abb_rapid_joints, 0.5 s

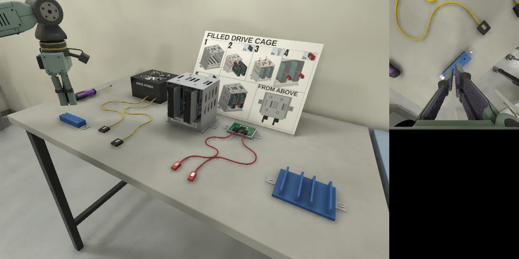R joints -86 103 78 100 75 99 36, 633 278 82, 0 0 -100, -79 -61 0, 4. Torso joints 571. Base. Camera 202 -330 368, 80 32 -51, 40 -92 4
MoveAbsJ [-86.1,103.5,78.0,99.8,74.6,99.1,35.7], vmax, fine, tool0;
g_MoveTo 4.5;
Set_torso [570.9];
Set_base [0.0,0.0,0.0];

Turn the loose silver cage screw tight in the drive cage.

MoveAbsJ [-73.3,114.8,79.5,94.1,64.3,97.8,-25.4], vmax, fine, tool0;
g_MoveTo 1.5;
